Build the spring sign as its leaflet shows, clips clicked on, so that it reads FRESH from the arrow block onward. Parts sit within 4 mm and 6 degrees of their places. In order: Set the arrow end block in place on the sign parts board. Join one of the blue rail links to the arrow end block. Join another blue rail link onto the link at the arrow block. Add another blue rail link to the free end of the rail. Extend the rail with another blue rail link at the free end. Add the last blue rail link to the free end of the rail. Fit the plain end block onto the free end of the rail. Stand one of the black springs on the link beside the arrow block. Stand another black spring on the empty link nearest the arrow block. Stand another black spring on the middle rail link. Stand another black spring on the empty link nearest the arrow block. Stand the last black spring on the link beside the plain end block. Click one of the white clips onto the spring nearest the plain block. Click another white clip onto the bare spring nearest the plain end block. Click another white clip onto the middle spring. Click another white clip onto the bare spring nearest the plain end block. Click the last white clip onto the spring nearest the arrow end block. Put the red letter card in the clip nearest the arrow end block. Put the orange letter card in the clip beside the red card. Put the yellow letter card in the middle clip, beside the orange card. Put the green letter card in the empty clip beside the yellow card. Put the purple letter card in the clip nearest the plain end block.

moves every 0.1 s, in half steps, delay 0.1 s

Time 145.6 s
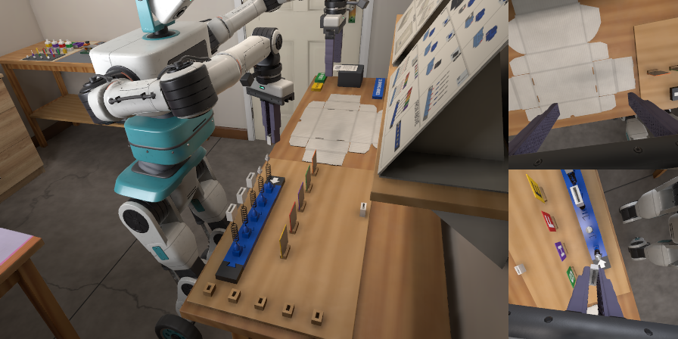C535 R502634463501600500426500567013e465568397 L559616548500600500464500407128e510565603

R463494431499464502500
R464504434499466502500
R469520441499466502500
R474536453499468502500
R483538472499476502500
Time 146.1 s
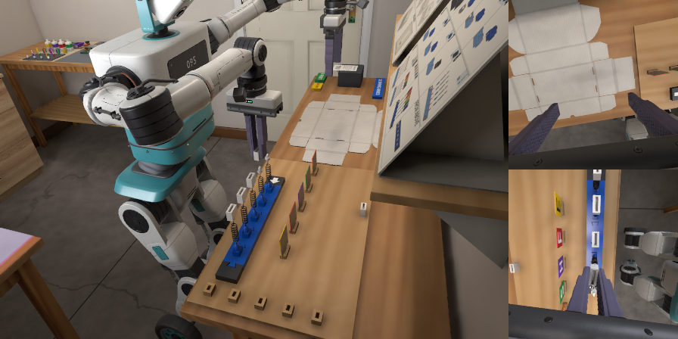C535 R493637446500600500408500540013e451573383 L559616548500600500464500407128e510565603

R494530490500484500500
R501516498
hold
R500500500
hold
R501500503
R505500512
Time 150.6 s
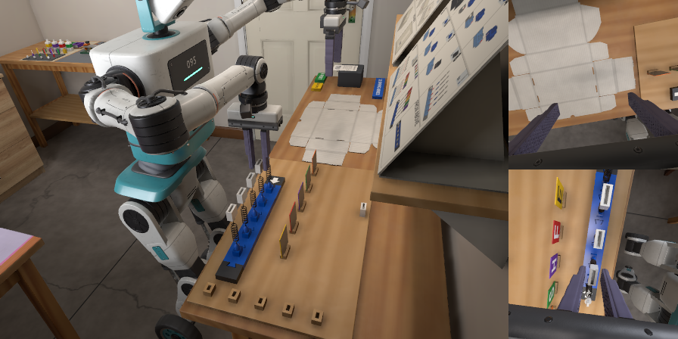C535 R494643450500600499406500533028e455575386 L559616548500600500464500407128e510565602

R504430500500502500500
R516448500500510500500
R531478499502520501500
R545508498503528499500
R554530498504534497500
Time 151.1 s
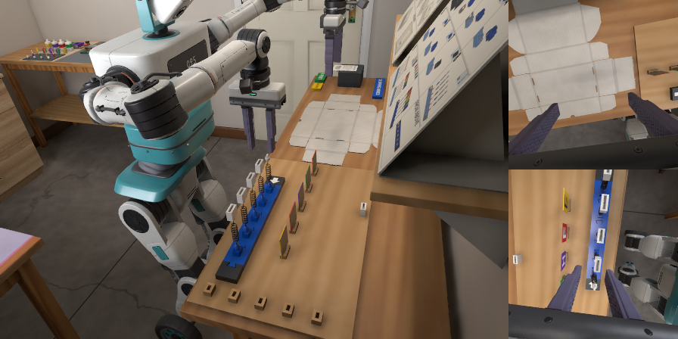C535 R498631450500600500410500543044e457571388 L559616548500600500464500407128e510565602

R554542498505536496500
R551544499505538496500
R549546498505538496500
R549546498503536495500
R552544497503536495500e516512513
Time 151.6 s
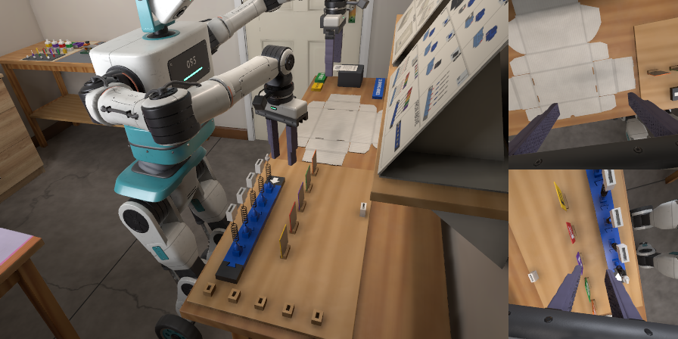C535 R513643450503600504431500572044e461577391 L559616548500600500464500407128e510565602

R552544497503536495500e516516513
R554542494503536495500e516520513
R554540494503536495500
R556538490501538494500
R556538490501538494500
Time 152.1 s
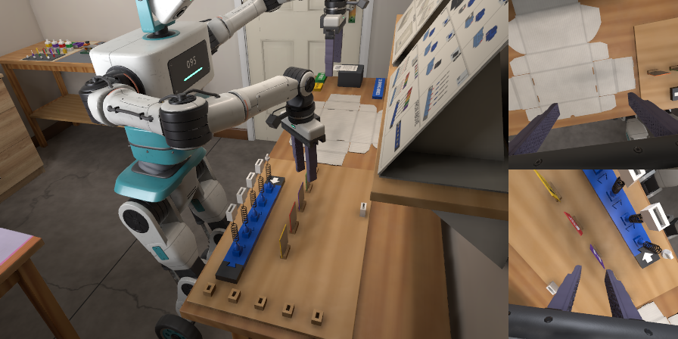C535 R528654448509600504460500592044e467582396 L559616548500600500464500407128e510565602

R557536488501536494500
R558532487501536494500
R561530486499536493500
R560530483499536493500
R561526481499536493500
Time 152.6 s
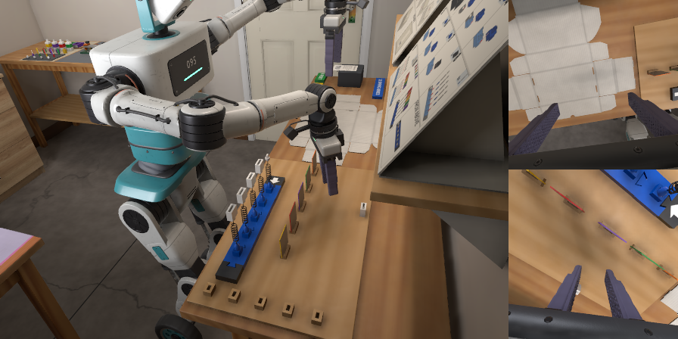C535 R544664445514599501495500600044e473588404 L559616548500600500464500407128e510565602

R561524481499536493500
R559522480499536493500
R555518480498534495500
R541514484498524495500
R528508491499516497500
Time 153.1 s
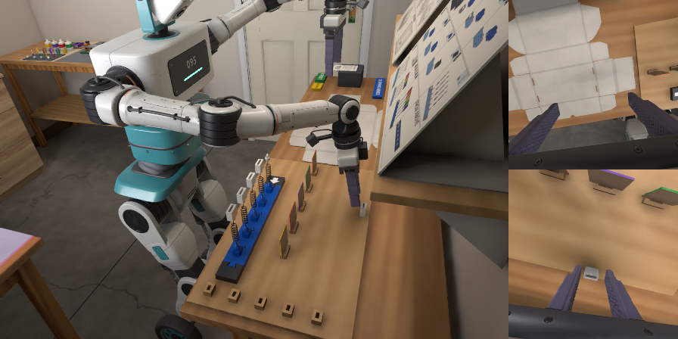C535 R560670439518598495528500596044e479592417 L559616548500600500464500407128e510565602

R515502494499508497500
hold
hold
R500514500
R500526500
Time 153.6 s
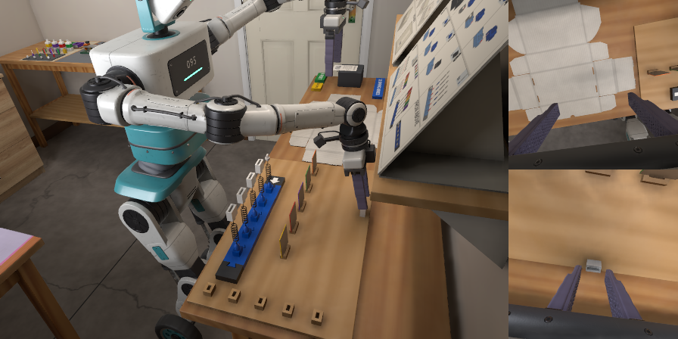C535 R563671438520598494533500594044e479594419 L559616548500600500464500407128e510565602

R500532500
R500530500
R499524502
R500512500
R500504500
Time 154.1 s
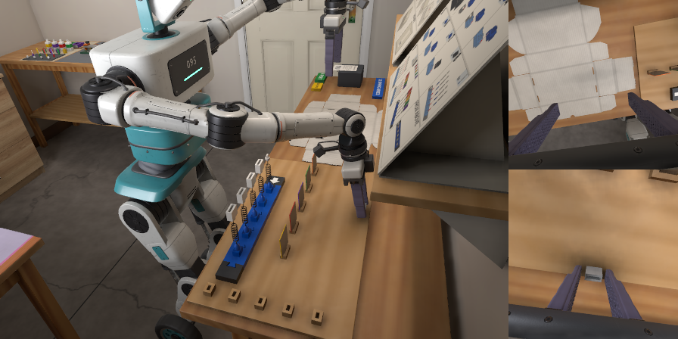C535 R563679438520598493533500594044e479597420 L559616548500600500464500407128e510565602

hold
hold
R500500500500498500460
R500500500500498500460
R500500500500500500460
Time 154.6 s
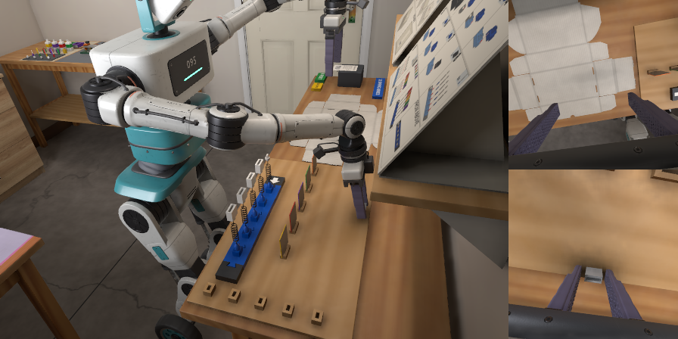C535 R563679438520598494532500595044e479597420 L559616548500600500464500407128e510565602

hold
R500500500500500500460
R500500500500500500490
R500500500500500500490
R500500500500500500490
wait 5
R496482503
R490462506
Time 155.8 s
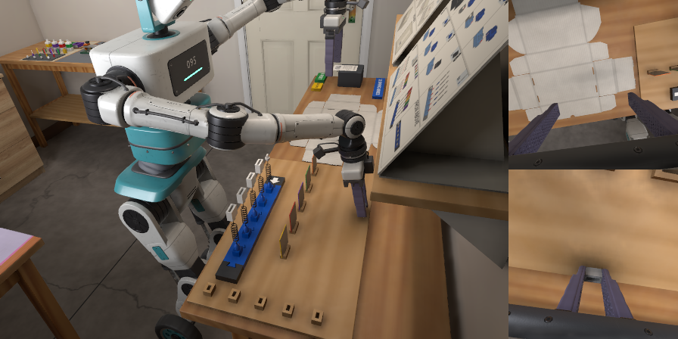C535 R562679438520598493532500595030e479596419 L559616548500600500464500407128e510565602

R468444512
R444436519
R426434525
R416438531
R412444535
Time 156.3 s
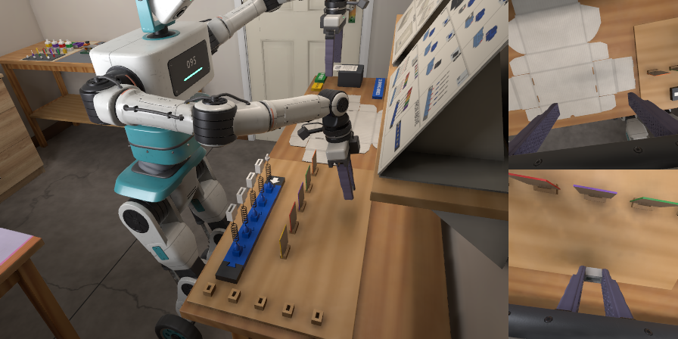C535 R549662443521598493532500595030e473585404 L559616548500600500464500407128e510565602

R411448537
R410452539e479460477
R409454541499502502500
R406454541
R406454541
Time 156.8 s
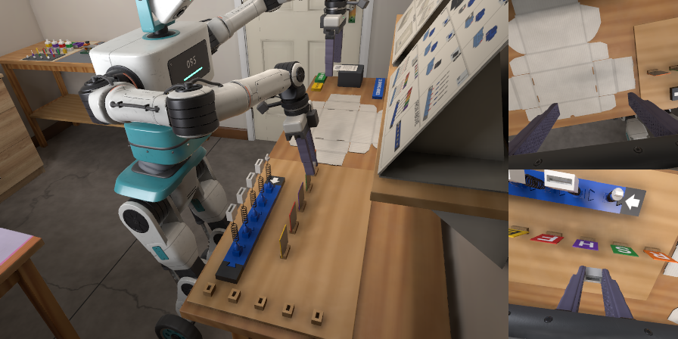C535 R524648454521597493533500594030e466574397 L559616548500600500464500407128e510565603

R409456541
R410458542
R414468539
R423484535
R448506524e504490509
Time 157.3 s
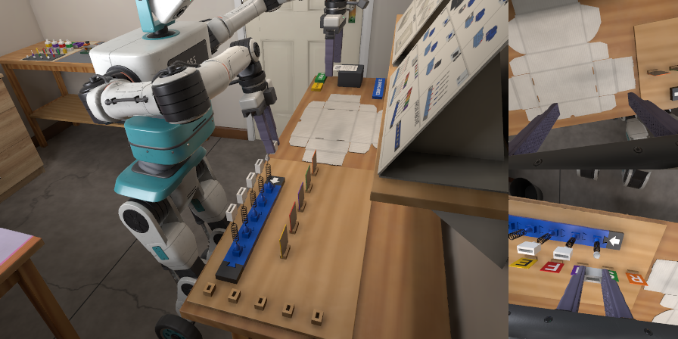C535 R499638465521598493533500594030e465567398 L559616548500600500464500407128e510565603

R473520512e504500505
R490518506e503506502
hold
hold
hold
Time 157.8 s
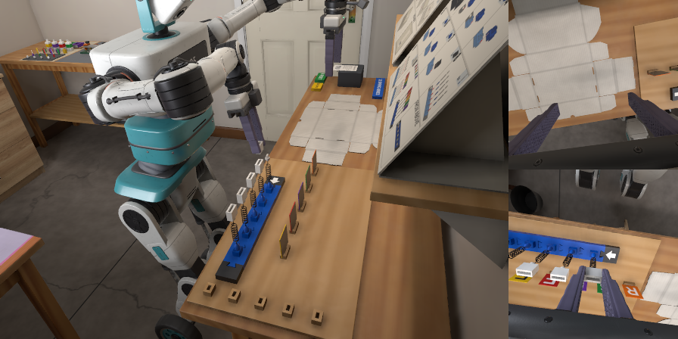C535 R494641467520598493533500594030e465567399 L559616548500600500464500407128e510565602

R512500495
R524502490
R525506491502502501500
R520506493
R510506494
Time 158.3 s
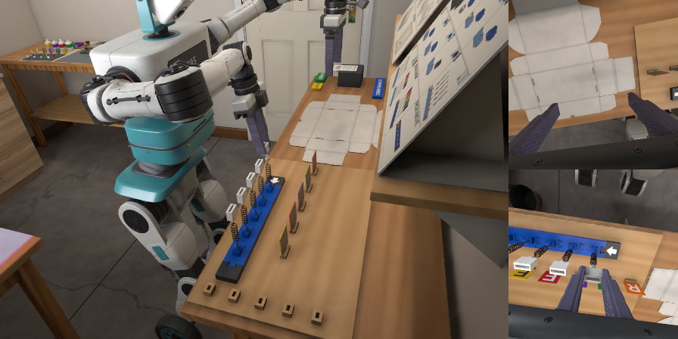C535 R499641465519598493534500594030e465569398 L559616548500600500464500407128e510565602

R503508499
R500512500
R500514500
R500512500
R499508502
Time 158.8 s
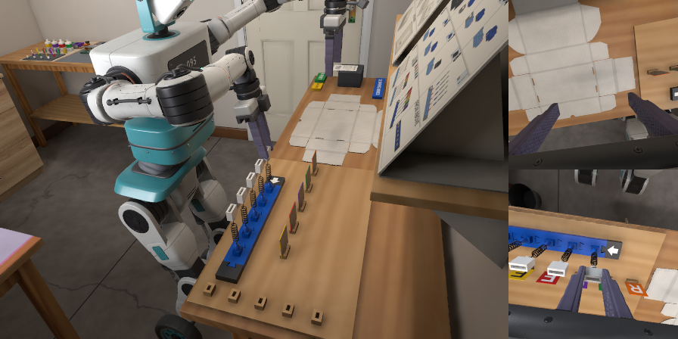C535 R499645465519598493534500594030e466571398 L559616548500600500464500407128e510565602

R500504500
R500504500
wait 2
R500510500
R500518500
R498526499
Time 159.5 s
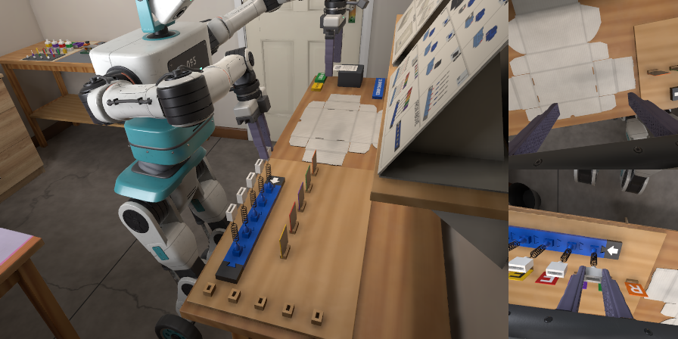C535 R499645465520598493534500594030e466571398 L559615548500600500464500407128e510565602

R497532498
R497532498
R497530496
R497518496
R499506497
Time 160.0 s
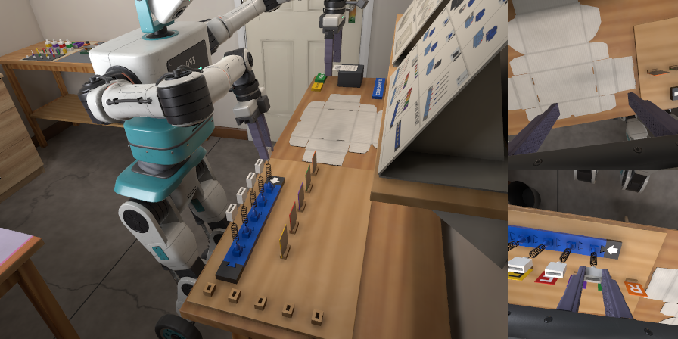C535 R499645466521598493534500594030e466571398 L559616548500600500464500407128e510565603

R499504497
hold
hold
hold
R500504500500500500515
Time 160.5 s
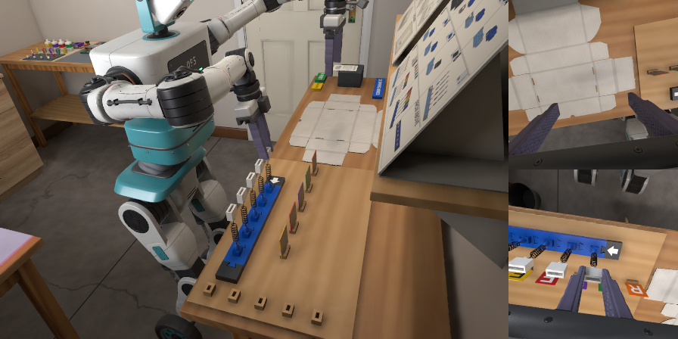C535 R499645465520598493534500594030e466571398 L559615548500600500464500407128e510565602

hold
hold
R500502500
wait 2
R500488500500496500500
R500476500499490502500
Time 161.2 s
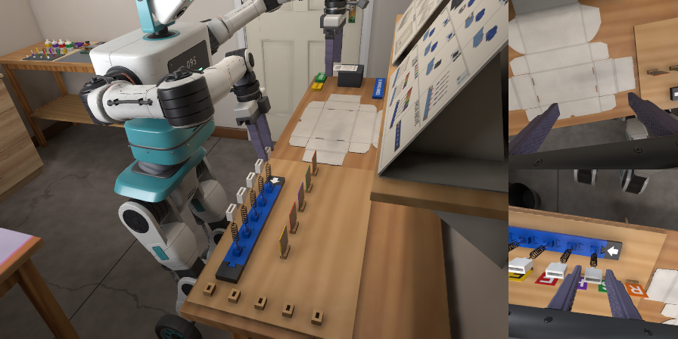C535 R499645465520598493533500594045e466571398 L559616548500600500464500407128e510565602

R502466497501482503500
R504462493501472503500
R506462485500466504500
R510468474500466504482
R515480465502466505500
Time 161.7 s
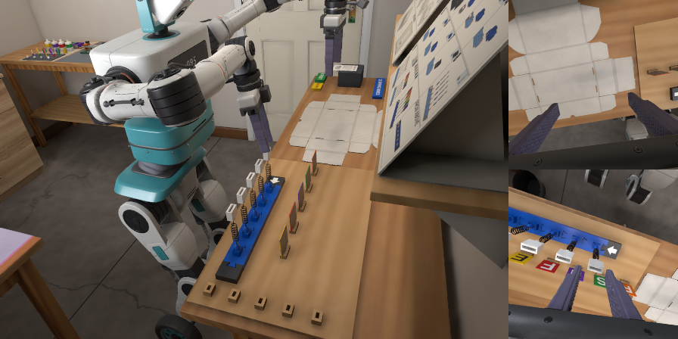C535 R500635463518598498510500600045e461569393 L559616548500600500464500407128e510565602

R515494460502464505500
R516504459500464504500e477510476
R516512459497464505500
R518516460498464503500
R515520460498464503500
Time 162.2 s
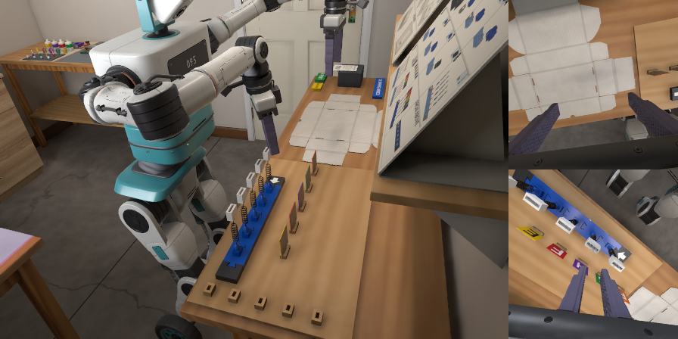C535 R505635452513599503476500597027e455573386 L559616548500600500464500407128e510565603

R515522460498464503500
R515522460497464505500
R514524462497464505500
R514526462496464503500
R514528462496466503500
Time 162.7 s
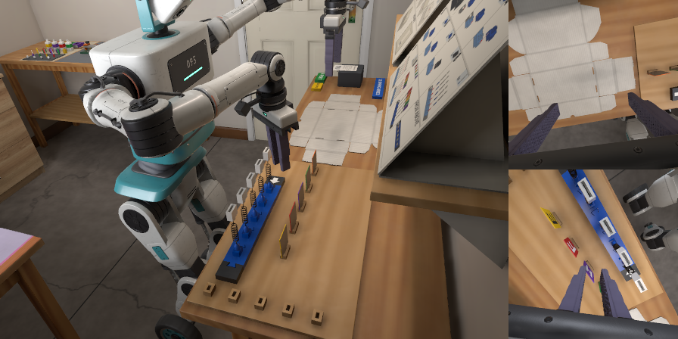C535 R509641441507600505444500583027e452578383 L559616548500600500464500407128e510565603

R513528464496466503500
R512530466496464503500
R513532468496464503500
R511536472496464503500
R509540475495464502500
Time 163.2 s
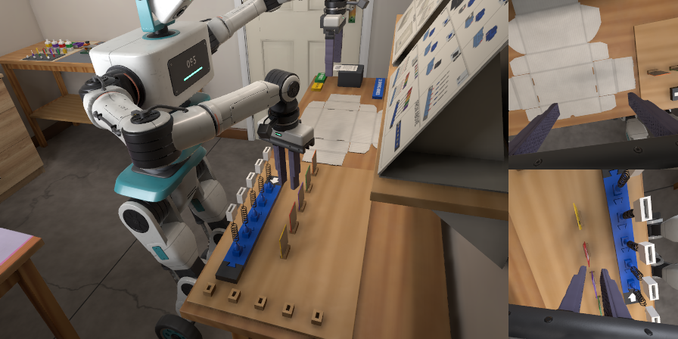C535 R513650431502600504420500559027e452583382 L559616548500600500464500407128e510565603

R506540481495466502500
R505538487496470503500
R504530493497476501500
R502520497497484501500
R501508498
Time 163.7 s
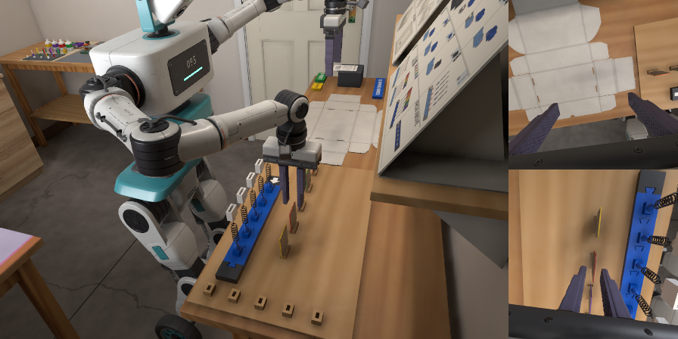C535 R514660427500600500406500535027e453587383 L559616548500600500464500407128e510565603

R500502500
hold
hold
R500514500
R500528500
R500542500
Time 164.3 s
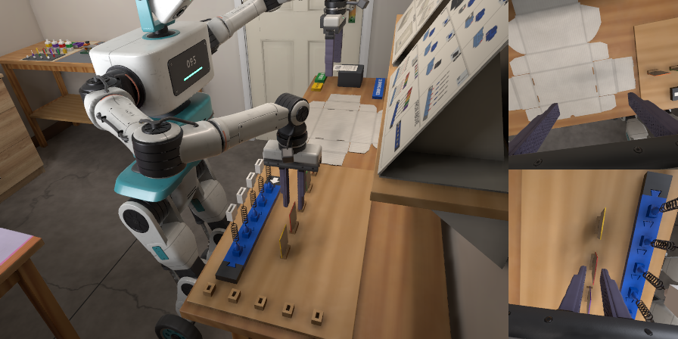C535 R514663427500600500406500533027e454588384 L559616548500600500464500407128e510565603

R500548500
R500542500
R500528500
R500516500
R500508500
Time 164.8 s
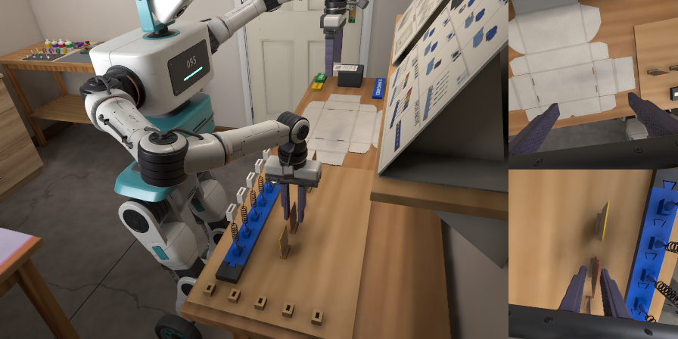C535 R514673427500600500406500533027e454593384 L559616548500600500464500407128e510565603

R500504500
hold
hold
R500500500501500498474
hold
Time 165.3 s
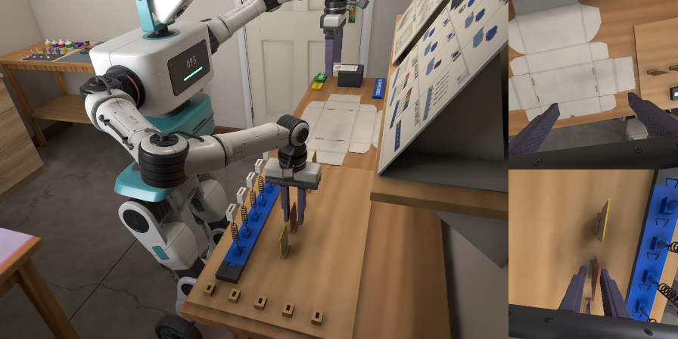C535 R514674427500600500406500533027e454593384 L559616548500600500464500407128e510565603

hold
hold
hold
hold
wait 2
R500484500
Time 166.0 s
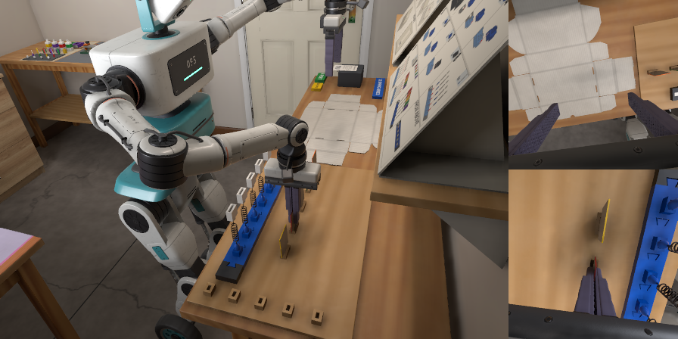C535 R514674427501600500406500534001e454593384 L559616548500600500464500407128e510565603

R500466500e499474497
R499450502e499466497
R495440509e500472500
R488432525
R478432543
